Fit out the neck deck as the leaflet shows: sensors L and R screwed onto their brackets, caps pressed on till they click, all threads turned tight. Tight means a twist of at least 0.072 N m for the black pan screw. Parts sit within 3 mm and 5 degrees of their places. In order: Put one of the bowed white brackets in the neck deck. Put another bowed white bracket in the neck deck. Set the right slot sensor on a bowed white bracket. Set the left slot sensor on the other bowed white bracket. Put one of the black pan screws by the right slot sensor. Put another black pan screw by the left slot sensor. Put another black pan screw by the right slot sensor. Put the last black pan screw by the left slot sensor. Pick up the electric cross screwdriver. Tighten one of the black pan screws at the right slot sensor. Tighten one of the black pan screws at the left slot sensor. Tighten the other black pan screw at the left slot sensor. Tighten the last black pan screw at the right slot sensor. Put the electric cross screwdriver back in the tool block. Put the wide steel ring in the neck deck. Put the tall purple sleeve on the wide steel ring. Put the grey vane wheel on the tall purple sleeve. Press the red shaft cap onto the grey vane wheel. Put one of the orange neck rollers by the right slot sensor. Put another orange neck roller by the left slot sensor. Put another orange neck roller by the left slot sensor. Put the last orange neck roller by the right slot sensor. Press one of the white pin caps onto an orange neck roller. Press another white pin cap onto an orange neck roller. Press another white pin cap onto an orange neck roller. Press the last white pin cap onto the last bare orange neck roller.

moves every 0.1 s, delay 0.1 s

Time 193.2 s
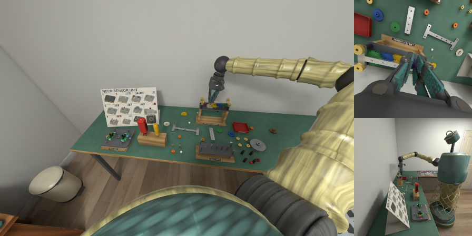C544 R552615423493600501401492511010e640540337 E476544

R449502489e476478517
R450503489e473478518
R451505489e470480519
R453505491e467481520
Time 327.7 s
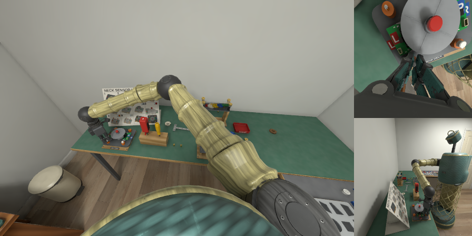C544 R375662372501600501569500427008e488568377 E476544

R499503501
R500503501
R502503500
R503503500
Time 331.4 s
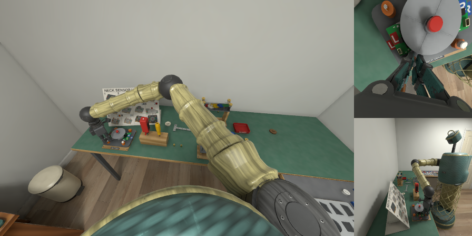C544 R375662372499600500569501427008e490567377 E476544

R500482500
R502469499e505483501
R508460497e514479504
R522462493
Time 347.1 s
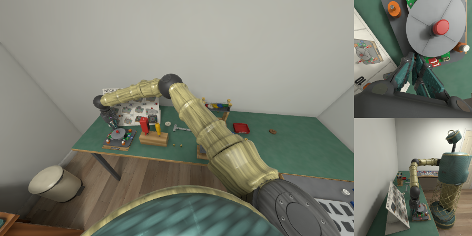C544 R379663401500600500434500425008e490566377 E476544

hold
hold
R500500500
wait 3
R500499500500500500515
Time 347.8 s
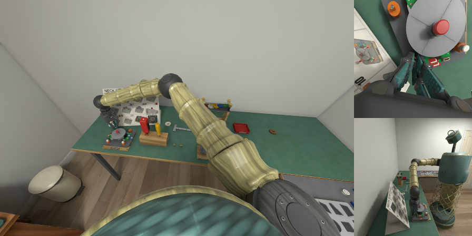C544 R379663401500600500434500425008e490566377 E476544

hold
R500498500
hold
R500497500
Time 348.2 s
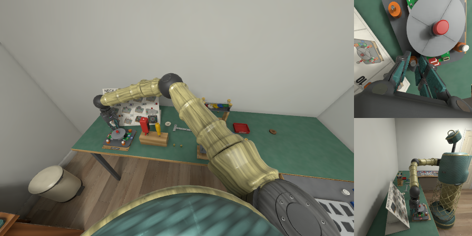C544 R379662401500600500434500425023e490566377 E476544

R500490500
R501478500
R505465501e509479502
R514459504500499500500e519477506
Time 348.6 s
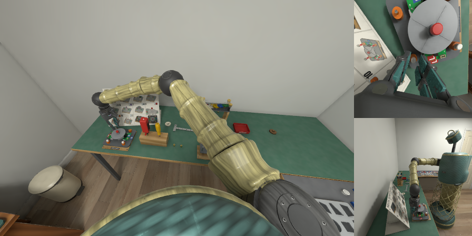C544 R379656401500600500434500425023e491562377 E476544

R529465510500497500500e532477510
R543474515500495500500e543479513
R550482516500494500500e548486514
R552485517499494499500e550486511
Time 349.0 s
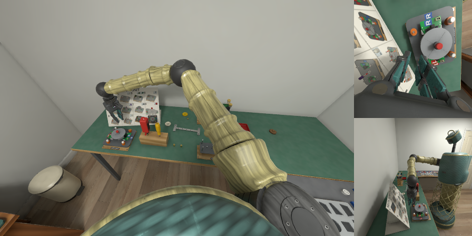C544 R393642406499600501438500422023e504552381 E476544

R552488517499494499500e549488509
R551487517500494500500e549490508
R552488517500494500500e549492506
R552488517499494499500e548492503
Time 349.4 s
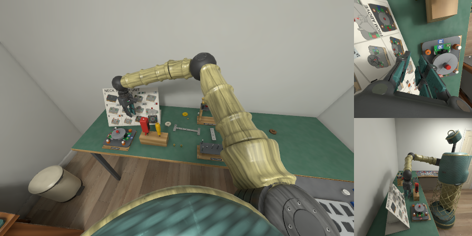C544 R415636413499600501445500416023e526547386 E476544

R552488517499494499500e547495502
R551488517499494499500e547495500
R552487517500494500500e547494498
R552487517500495500500e546494496
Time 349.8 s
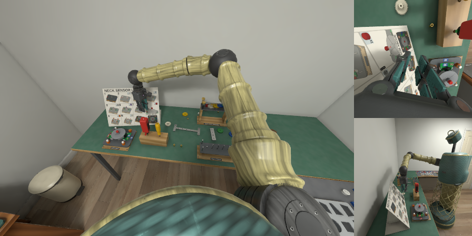C544 R437631421499600500453500412023e547544387 E476544

R552487516500495499500e544496495
R551487516499494499500e544497493
R551488517499494499500e542498492
R551488517500494500500e541499491
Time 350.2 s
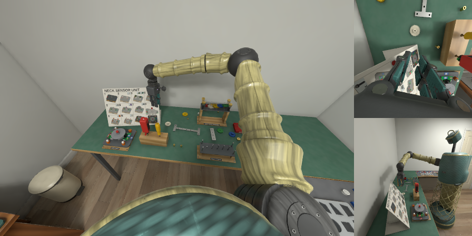C544 R460625428500600500460500408023e567542384 E476544

R550486517500494500500e541498489
R551487516500494499500e539502489
R551487516500494499500e537502488
R551487517500495500500e536501487
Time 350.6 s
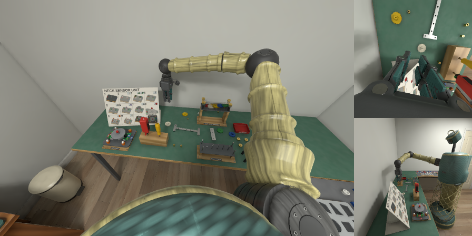C544 R482620435500600500469500405023e584542380 E476544

R551487517500495500500e535501486
R551488516500494499500e533503486
R551487516500494499500e530502486
R551486517500494500500e529503486
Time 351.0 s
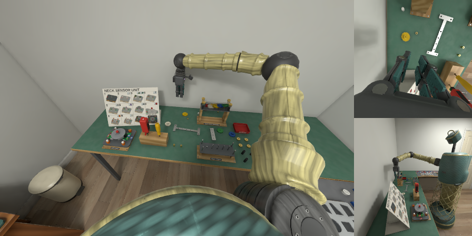C544 R504615443499600500477500403023e600543374 E476544

R551487516500494500500e527503486
R550488516500495499500e524504487
R549488516500495499500e521504488
R545489515500495499500e519505489
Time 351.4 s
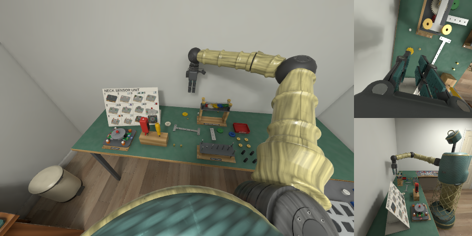C544 R526609450499600500485500401023e612545368 E476544

R539493512500495499500e515504491
R530500510500496500500
R522511507
R515517504500498499500
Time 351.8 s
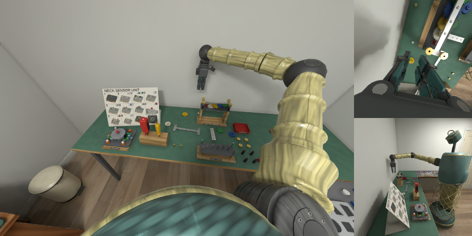C544 R541608456499600500492500400023e619547364 E476544

R508517502
R502512501
R500507500
R499503499
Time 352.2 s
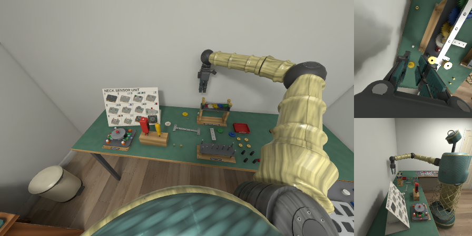C544 R545615457500600500493500400023e620549363 E476544

hold
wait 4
R499498499
hold
hold
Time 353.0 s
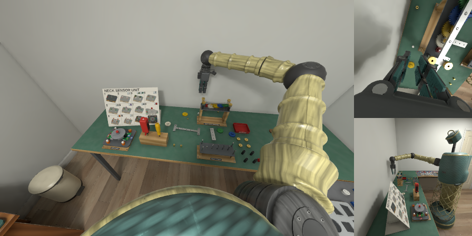C544 R545615457500600500493500400023e620549364 E476544

hold
R500511501
R501524502499500500500
R502535502496500501500e494515508
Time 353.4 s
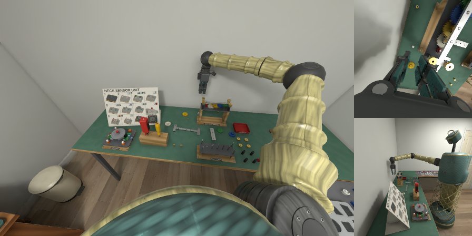C544 R545618457500600500493500400023e620549364 E476544

R501539502493500501500
R501541501494500500500
R500540500
R499539499e497515504
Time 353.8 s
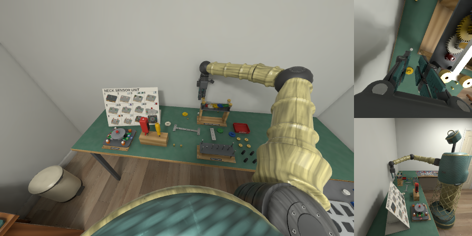C544 R545635458500600491493491401023e616555367 E476544

R500540499
R500541499
R499539499
R498534498
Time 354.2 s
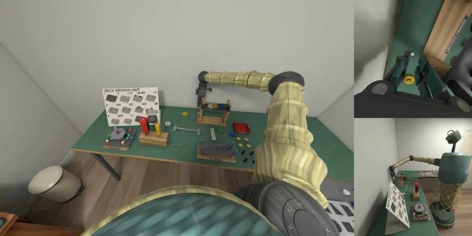C544 R545653458500600491493491401023e614560369 E476544

R497528497e498513502
R497520497
R498512498
R499505499
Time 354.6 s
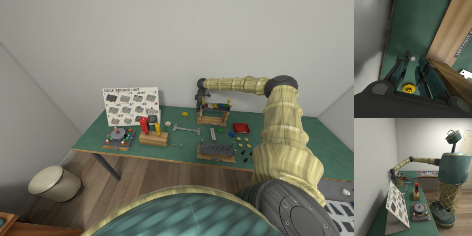C544 R544664457500600491493491401023e612565371 E476544

hold
R499500499
hold
hold
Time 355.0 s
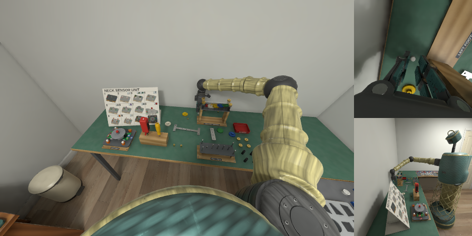C544 R544665457499600492493492401023e612566371 E476544

hold
R500508499
R499517498
R499518498
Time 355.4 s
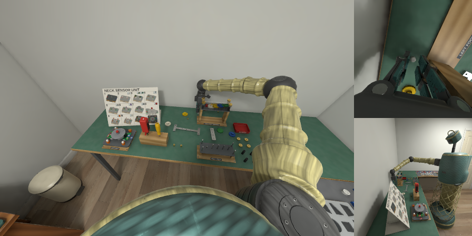C544 R544667457499600492493492401023e612566372 E476544

R500513499
R500506499
hold
hold
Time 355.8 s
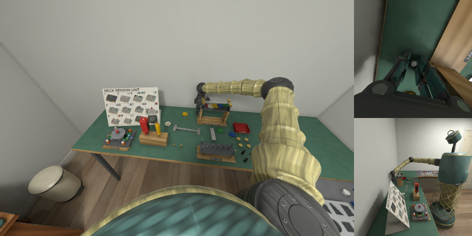C544 R544672457499600492493492401023e610568373 E476544

hold
R499500499499500500477
hold
R499500500500500500500
hold
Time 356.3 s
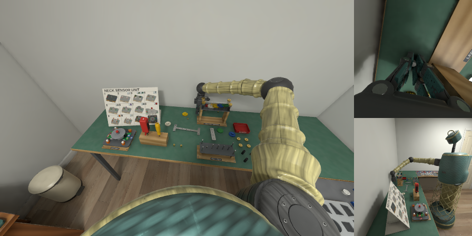C544 R544672457499600491493491401008e610568372 E476544

hold
hold
R500485500
R501470501e507490495
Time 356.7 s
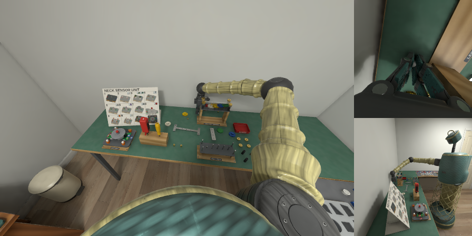C544 R544672457499600491493491401008e610568372 E476544

R503460502e509489494
R504458502e508487494
R501455503e506485495
R499457501
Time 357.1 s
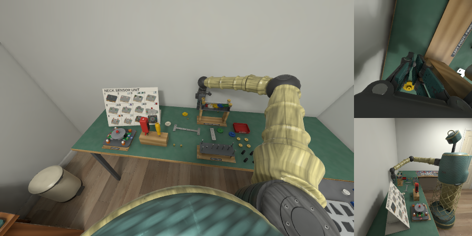C544 R545658458499600492493492401008e614563370 E476544

R499456500
R499456499
R499455499e503486496
R496459499500501500500e501489498
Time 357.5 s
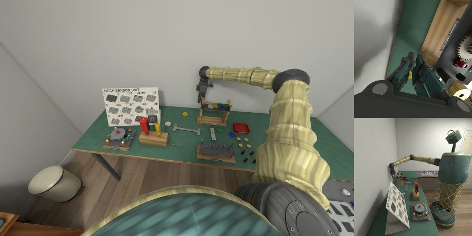C544 R545639458499600492493492401008e616556368 E476544

R480473497500504500500e493491503
R460488494500507500500e483494510
R448499491500508499500
R444501489500509499500
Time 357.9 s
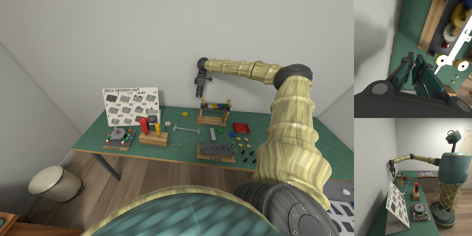C544 R537627457498600492488492401008e613553369 E476544

R444500487500510500500e473495514
R446500486500510501500e474497513
R446502486500510501500e473495512
R445501485501509500500e471494512
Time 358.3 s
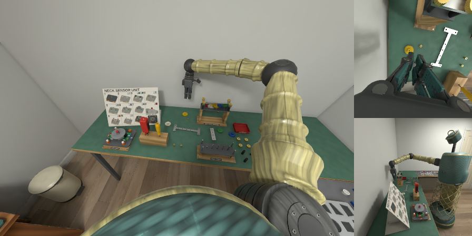C544 R514628452498600492474492404008e602550375 E476544

R445501483501509500500e471494511
R446500482500510501500e470496511
R447501481500510501500e470496510
R448502480500510500500e468497510
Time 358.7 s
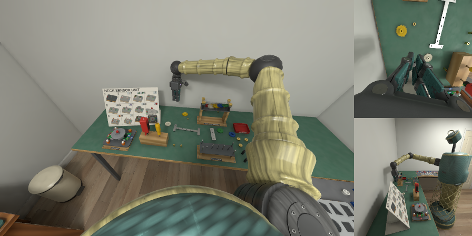C544 R491628445497600493460492409008e589547380 E476544

R447502479500509500500e467496509
R448503478500509500500e466496508
R449504477500510500500e466497507
R450506476500510501500e466497506
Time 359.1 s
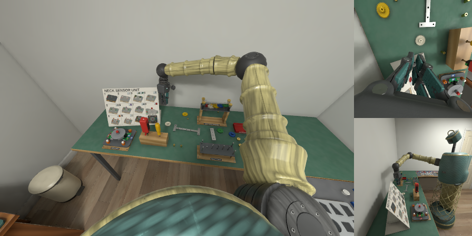C544 R468629435496600493448492415008e574546384 E476544

R450508475500509501500e466498505
R451510474500509500500e463500505
R452511473500509500500e463500504
R452512473501509501500e463501503
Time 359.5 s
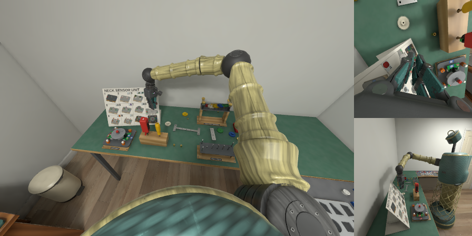C544 R447633425495600494436492424008e558545386 E476544

R453514472501509501500e462502502
R454514470500510500500e461501500
R456513470500509500500e462501499
R458513471500509500500e464503498
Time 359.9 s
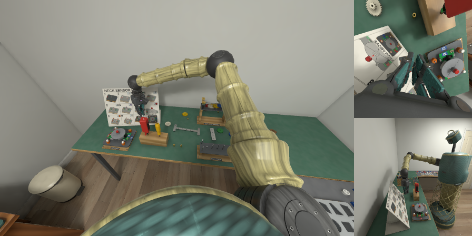C544 R427639413494600495426492433008e542545387 E476544

R463513474500508501500e467504498
R469515478500506501500e472506498
R477519483500505500500e477510499
R483524487500504500500
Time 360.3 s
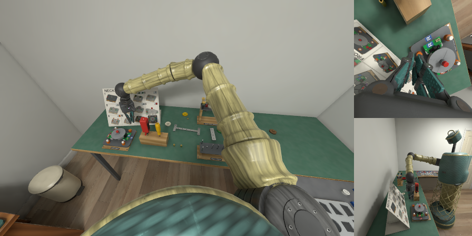C544 R411645401493600496419492442008e527547386 E476544

R490525493
R496524496
R500517499
R501509499
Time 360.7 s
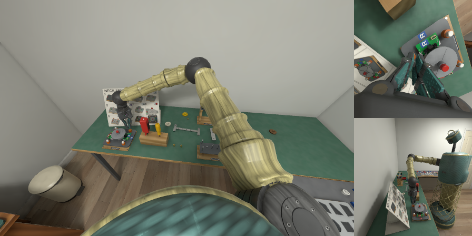C544 R406656398493600496417492445008e520552386 E476544

R500504499
hold
R500501500
R500501500
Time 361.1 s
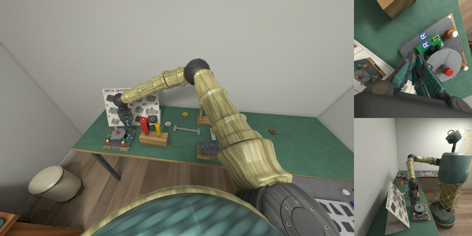C544 R406658398493600496417492445008e520553386 E476544

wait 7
R500500500
hold
hold
hold
hold
hold
R500501500501500499500e499502500
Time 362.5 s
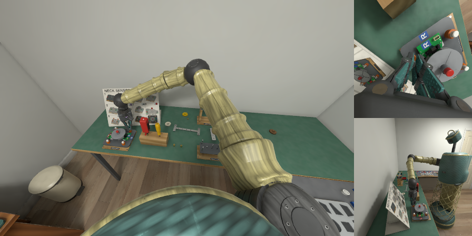C544 R407659398493600496417492445008e520553386 E476544

R500501499502500498500
R499501499502500497500
R499501499502500497500
R499501500502500496500
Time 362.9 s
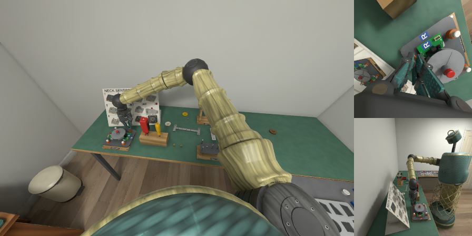C544 R406659397496600498417496445008e518553385 E476544

R500500500502500497500
R500499500
hold
hold
